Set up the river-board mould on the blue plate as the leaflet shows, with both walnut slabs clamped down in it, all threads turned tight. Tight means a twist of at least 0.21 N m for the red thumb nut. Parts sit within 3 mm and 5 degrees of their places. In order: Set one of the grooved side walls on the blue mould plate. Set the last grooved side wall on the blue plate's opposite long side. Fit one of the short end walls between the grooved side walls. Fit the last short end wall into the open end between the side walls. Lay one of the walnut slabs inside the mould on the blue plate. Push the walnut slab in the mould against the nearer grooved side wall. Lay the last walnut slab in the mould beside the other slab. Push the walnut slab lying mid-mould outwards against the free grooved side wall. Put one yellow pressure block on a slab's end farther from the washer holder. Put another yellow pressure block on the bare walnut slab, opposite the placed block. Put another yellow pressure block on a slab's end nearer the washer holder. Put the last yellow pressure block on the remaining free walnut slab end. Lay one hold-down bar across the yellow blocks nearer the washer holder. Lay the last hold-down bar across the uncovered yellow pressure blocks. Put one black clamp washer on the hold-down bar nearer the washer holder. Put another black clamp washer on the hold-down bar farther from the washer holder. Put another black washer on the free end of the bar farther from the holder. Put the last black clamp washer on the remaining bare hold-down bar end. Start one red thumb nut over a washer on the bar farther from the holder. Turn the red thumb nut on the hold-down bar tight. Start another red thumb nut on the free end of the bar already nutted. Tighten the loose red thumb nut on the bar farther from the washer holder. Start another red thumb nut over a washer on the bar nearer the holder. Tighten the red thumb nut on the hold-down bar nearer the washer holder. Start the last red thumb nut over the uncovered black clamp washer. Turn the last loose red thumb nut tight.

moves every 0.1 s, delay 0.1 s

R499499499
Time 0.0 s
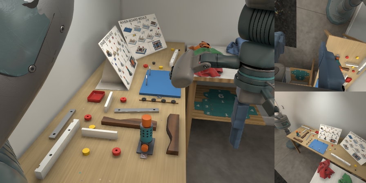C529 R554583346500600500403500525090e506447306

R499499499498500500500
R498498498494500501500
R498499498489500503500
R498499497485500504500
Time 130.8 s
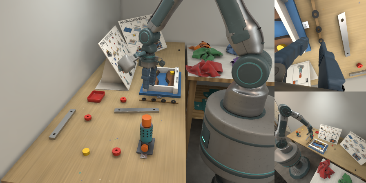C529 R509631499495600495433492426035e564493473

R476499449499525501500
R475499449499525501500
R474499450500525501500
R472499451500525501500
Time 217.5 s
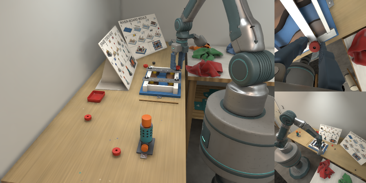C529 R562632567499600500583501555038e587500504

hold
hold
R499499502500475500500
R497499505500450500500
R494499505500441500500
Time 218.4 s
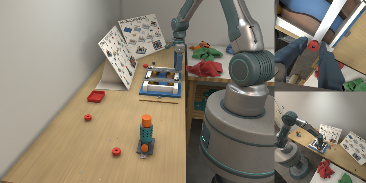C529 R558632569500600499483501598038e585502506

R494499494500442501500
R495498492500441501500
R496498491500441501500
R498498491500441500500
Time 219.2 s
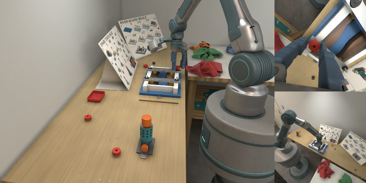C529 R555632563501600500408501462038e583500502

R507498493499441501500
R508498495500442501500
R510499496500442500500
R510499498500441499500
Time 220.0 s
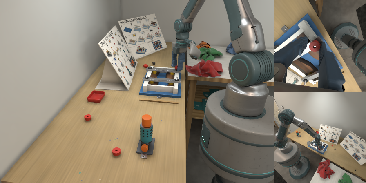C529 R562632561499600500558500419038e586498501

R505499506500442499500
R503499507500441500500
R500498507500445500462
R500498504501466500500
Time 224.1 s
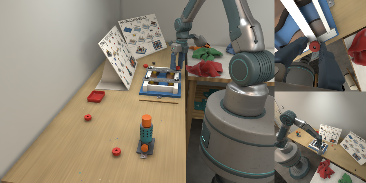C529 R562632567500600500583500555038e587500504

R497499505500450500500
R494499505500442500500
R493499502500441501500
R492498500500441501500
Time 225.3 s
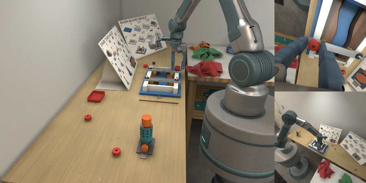C529 R555632565500600500400500505038e583501504

R504499491500442500500
R506498491499442501500
R507498493499441500500
R508499495499441500500
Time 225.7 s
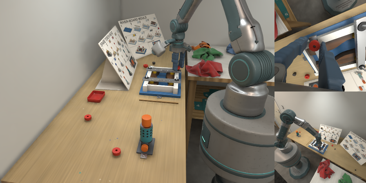C529 R556632561500600500433500425039e583499501

R509499496499441500500
R510498498500442500500
R510499500500442500500
R509499502500441500500
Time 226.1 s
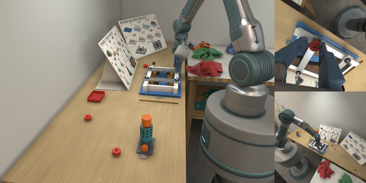C529 R560632560500600501517501401039e585498500

R508499504500441499500
R507498505500441499500
R505499506500441500500
R503499507500442500500
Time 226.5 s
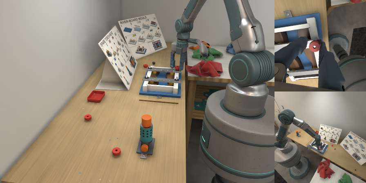C529 R563632562500600500588500452039e587499501

R500499507500446500461
R499498504500466500500
R500498501501488500500
hold
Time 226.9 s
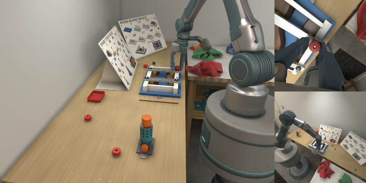C529 R563632565499600499599501514031e587500503

R501498499501505500500
R501498496501526500500
R500499494501548500500
R498498492500558500500
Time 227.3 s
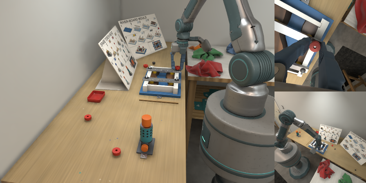C529 R563632564500600501599500488030e587499503

R497499493500559500500
R495498494500559500500
R494499495500559500500
R493499497500559501500
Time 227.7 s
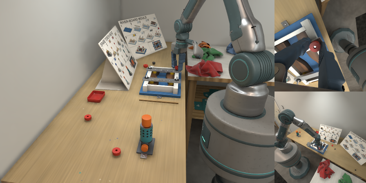C529 R561632561501600501553500415030e586499501

R492498499500559501500
R492498500500559501500
R492498502501559501500
R493498504501559501500
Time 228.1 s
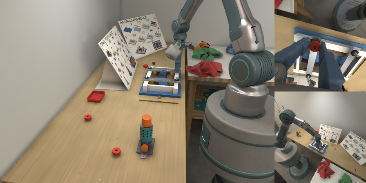C529 R558632560501600500467500406030e584499501

R494498506501559501500
R495499507502559500500
R497499508502559500500
R499499509502559500500
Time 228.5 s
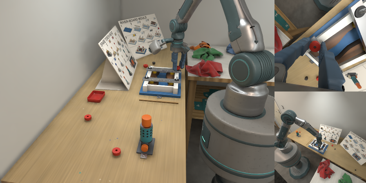C529 R556632563501600499406500467030e583500503

R501498509502559500500
R502498508502559500500
R504498508502559499500
R506499507501559499500
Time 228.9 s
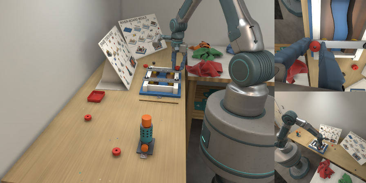C529 R556632566499600499415500553030e583502504

R507499505501560499500
R508498504501560499500
R509498502501559499500
R509498500501559499500
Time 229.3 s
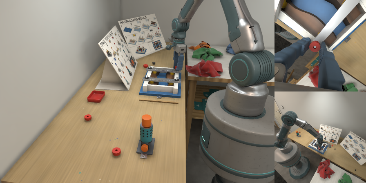C529 R558632568498600499489500599030e585502505

R508499498500559499500
R508499497500559499500
R506498496500555499510
R504498497500535499508
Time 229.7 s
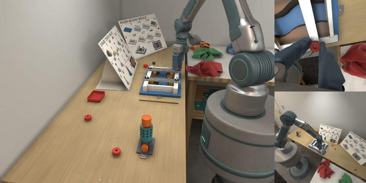C529 R562633567499600500570501571030e586501505

hold
hold
R501499498
hold
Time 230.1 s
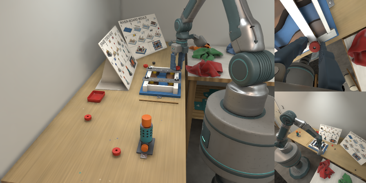C529 R562632567499600500583500556038e587501504

R501499498
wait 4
R499499502500477500500
R497499505500453500500
R495499505500445500500
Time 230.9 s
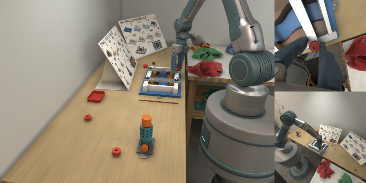C529 R562632567500600500567500574038e586501505

R494498502500444500500
R493498500500444500500
R492498499500444501500
R492499497500445501500
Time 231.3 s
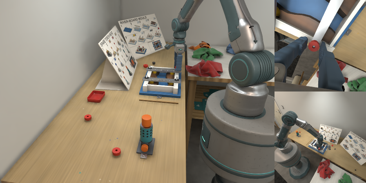C529 R558632569500600500489500599038e585502506

R494499495500445501500
R495499493500444500500
R496498492500444500500
R497498492500445501500
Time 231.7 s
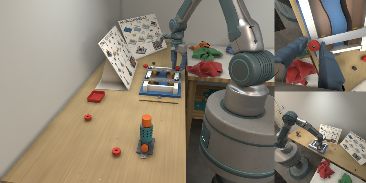C529 R555633567501600500418501557038e583502505

R499498491499445501500
R501499490499444500500
R502499491500444500500
R504499492500445500500
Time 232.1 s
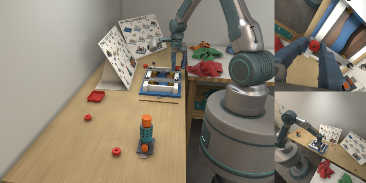C529 R555633563500600500403501476038e583501503

R506498492499445500500
R507498493499445500500
R508499495499444500500
R509499497499444500500
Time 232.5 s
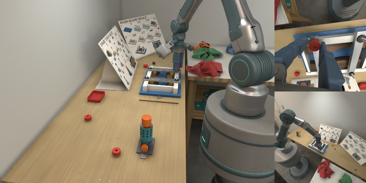C529 R557632560500600500453500412038e584499501

R509499498500445500500
R509498500500445500500
R509498501500444499500
R507499504500444499500
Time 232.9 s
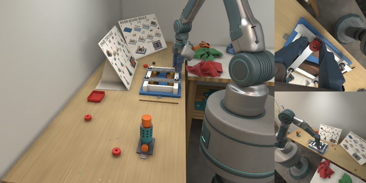C529 R561632560500600501536501407038e586498501

R505499505500448500462
R503499504500468500500
hold
R500499500
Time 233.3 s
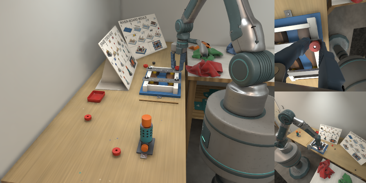C529 R562632562500600500583500444030e587499502

R500499499500504500500
R498499498500523500500
R496499496501544500500
R494499496501553500500
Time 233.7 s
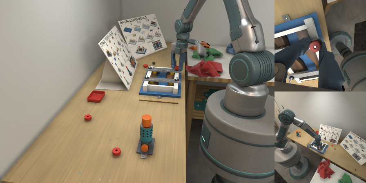C529 R562632561500600500567500426030e586499502

R493499497500554500500
R493499499500554501500
R493499501500555501500
R494499503501555501500
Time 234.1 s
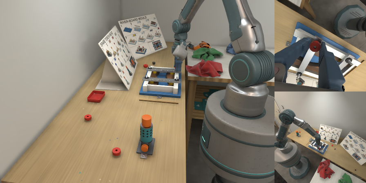C529 R559632560501600500492500400030e585499501

R495499505501554501500
R496499506501554501500
R497499507501555500500
R499499508501555500500
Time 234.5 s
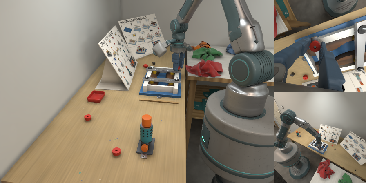C529 R556632561501600499422500438030e584500502

R500499508502554500500
R502499507502554500500
R503499507502555499500
R505499506502555499500
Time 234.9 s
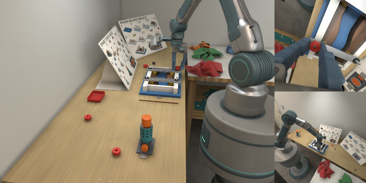C529 R555633564499600498401500515030e583501504

R506499505502554499500
R507499504501554499500
R507499503500552499500
R506499501500533499500
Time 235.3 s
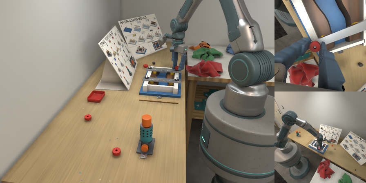C529 R557633567499600499442500582030e584502505

R504499499501513499500
hold
hold
R504499499500517500500
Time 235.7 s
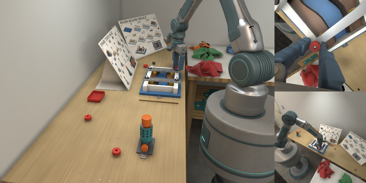C529 R557633567500600500458500591030e584502505

R505499499500529500500
R505499498500522500500
hold
hold
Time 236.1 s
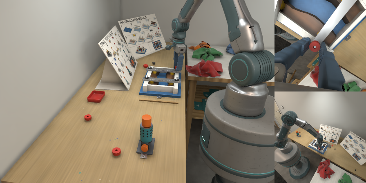C529 R558633568499600500484500599030e585502505

hold
R501499497499502500510
hold
hold
hold
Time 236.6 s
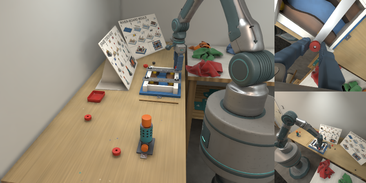C529 R558633568499600500485500599036e585502505

hold
hold
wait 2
R501492500500499500500
R500485502500498500500
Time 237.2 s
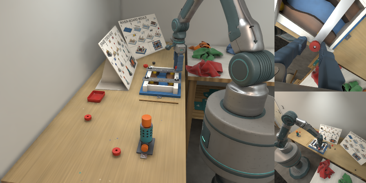C529 R558632568499600500485500599040e585502505

R496483505500492500500
R491487508500484500500
R485491513500471500500
R480492517500460500503
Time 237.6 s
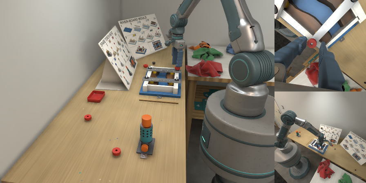C529 R555626571500600500467500594040e584501504

R477494520500455500500
R476496520500454500500
R477498520500453501500
R476499520500452501500
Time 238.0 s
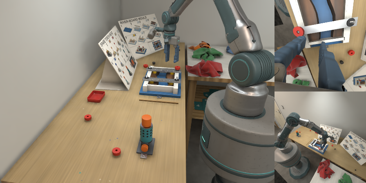C529 R545625580501600499415501552043e579506509

R476501520500453501500
R476503520500453501500
R477505520500453501500
R476506520500453501500
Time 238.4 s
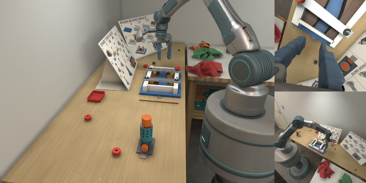C529 R534626589500600499402500482043e573515515

R476508520500453501500
R477509520500453500503
R477511520501453500500
R476512520501454501500
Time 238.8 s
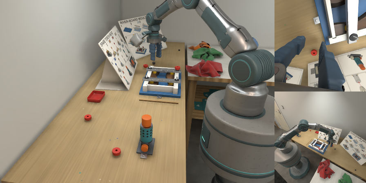C529 R523630599501600499438500422046e567527522

R478513518500457501500
R482513516500463500500
R489512510500476500500
R495509504500488500500
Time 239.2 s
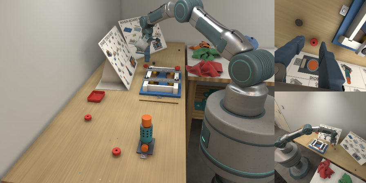C529 R514636607500600500493500400046e561543528

R498504500501495501500
R500501499
hold
R501499499500500500500
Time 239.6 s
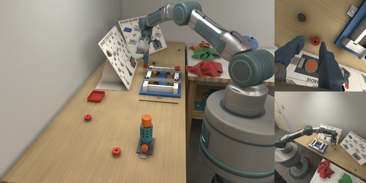C529 R513639608500600500501500400046e560546529

hold
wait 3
R501498498
R502498498
hold
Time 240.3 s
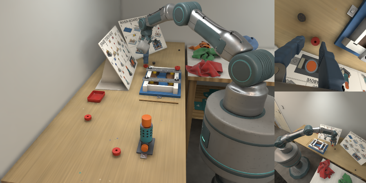C529 R513639608500600500501500400046e560547529

hold
hold
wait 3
R500507498
R500515498
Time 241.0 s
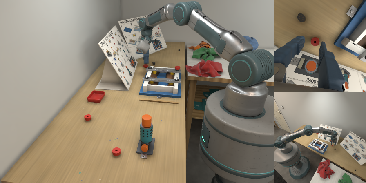C529 R513639608500600500501500400046e560546529

R500519498
R500516499
R501511500
R501505501
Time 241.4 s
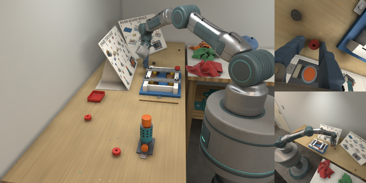C529 R513647607500600500501500400046e559550530

R501500501
hold
R501498499
R501499498500500500460
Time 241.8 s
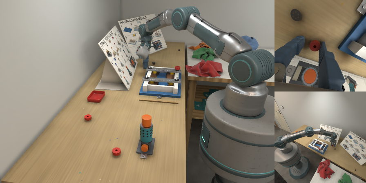C529 R513648608500600500501500400046e559552531

R501499498500500500460
R501498499500500500460
R501498499500500500470
hold
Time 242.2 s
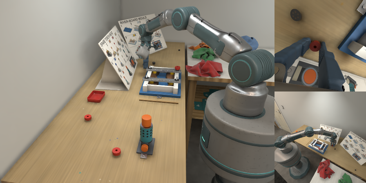C529 R513648608500600500501500400030e559552531

hold
hold
R501486498500499500500
R502474496500496500500
R503469490501487500500
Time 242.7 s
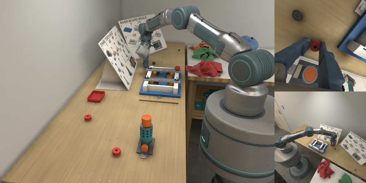C529 R513645608500600500502500400030e559551531

R505472482500477500500
R506478475500467500500
R508484472499460500500
R508486470499457499500
